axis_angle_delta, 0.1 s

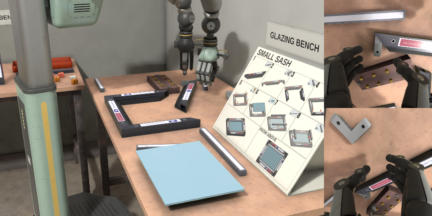R 569 -186 78, -1 0 -100, -93 -35 1, 35, tips 0 -27 145, 23 26 146, 0 26 147, -23 26 147. L 570 -3 85, 1 1 -100, -62 -78 -1, 67, tips 0 43 145, 23 -41 146, 0 -42 146, -23 -41 146. Base. Camera -388 -1460 548, 46 81 -35, 87 -50 -1

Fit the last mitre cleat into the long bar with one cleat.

right position: 1.5 -0.7 0.0; rotation: 0.00 0.00 -1.00 19.5; gripper: 3.5; thumb: 0.0 0.0 0.0; index: 0.0 0.1 0.0; middle: 0.0 0.0 0.0; ring: 0.0 0.0 0.0
left position: 0.0 0.0 0.0; gripper: 6.8; thumb: 0.0 0.0 0.0; index: 0.0 0.0 0.0; middle: 0.0 0.0 0.0; ring: 0.0 0.0 0.0
base: 0.0 0.0 0.0
